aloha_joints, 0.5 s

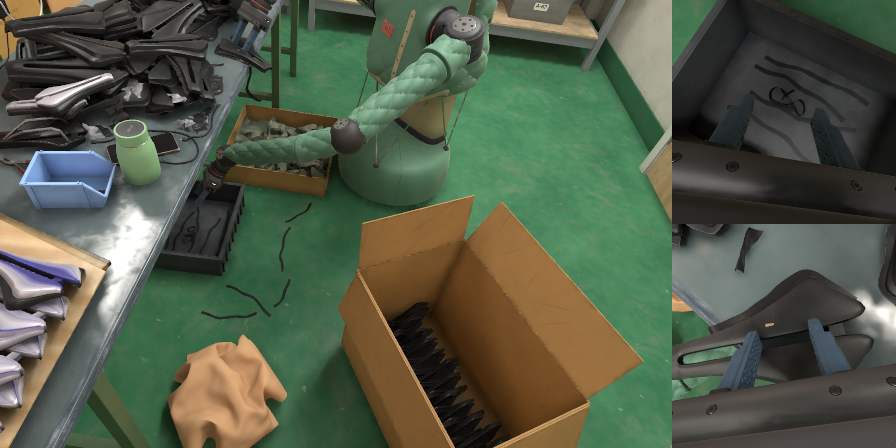R joints 129 46 -119 127 -107 65 -101, 718 -155 766, 61 5 -79, 8 -100 1, 50. L joints 70 6 -108 62 37 -45 60, 955 -132 215, 62 -12 -78, -40 -90 -19, 60. Torso joints 259. Camera 1424 1137 1506, -47 -49 -73, -78 61 9
[1.228, 0.103, -1.893, 1.075, 0.644, -0.779, 1.055, 0.54, 2.257, 0.807, -2.081, 2.210, -1.864, 1.127, -1.755, 0.45, 0.259]

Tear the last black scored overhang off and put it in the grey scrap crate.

[1.325, 0.294, -1.866, 1.488, 0.560, -0.940, 1.184, 0.54, 2.254, 0.809, -2.081, 2.208, -1.859, 1.123, -1.756, 0.45, 0.258]
